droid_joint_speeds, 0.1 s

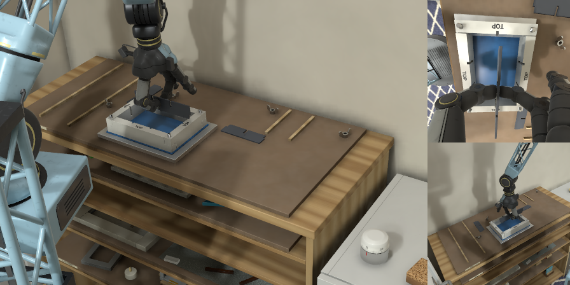R joints 22 36 16 116 -21 28 31, 652 -89 101, 6 -1 -100, 93 -35 6, 0, tips 0 -13 157, 30 102 173, 0 7 159, -30 103 173. Torso joints 631. Camera -851 -687 1010, 80 25 -54, 25 -97 -6

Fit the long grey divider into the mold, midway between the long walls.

[0.00, -0.01, 0.00, 0.02, 0.00, -0.01, 0.00, 1.00, 0.000, 0.000, 0.000, 0.000, -0.036, 0.019, 0.000, 0.000, 0.000, 0.000, 0.000, 0.000, 0.000]
